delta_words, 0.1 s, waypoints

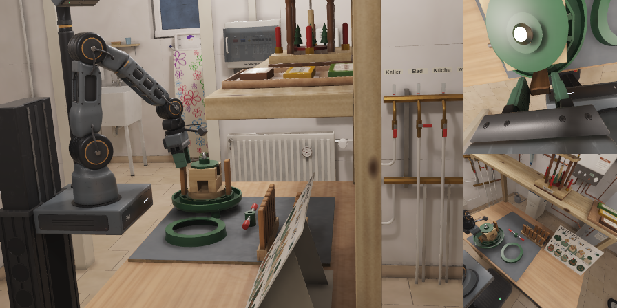R -193 478 1995, 17 99 -3, -19 0 -98, 40. Base. Camera 657, -1 22 97, 100 6 0

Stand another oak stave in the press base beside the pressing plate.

R up 15 tipaway 0 B500500500
